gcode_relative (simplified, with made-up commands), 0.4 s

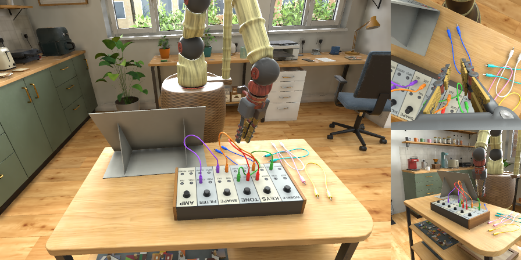R 478 182 139, -25 -13 -96, -44 90 0, 25. Base. Camera 1210 -8 576, -88 1 -48, 3 100 -4

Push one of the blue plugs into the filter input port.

G91 G1 X-25.2 Y-16.4 Z-6.2 A1.5 B-4.0 C-36.4 S26.9
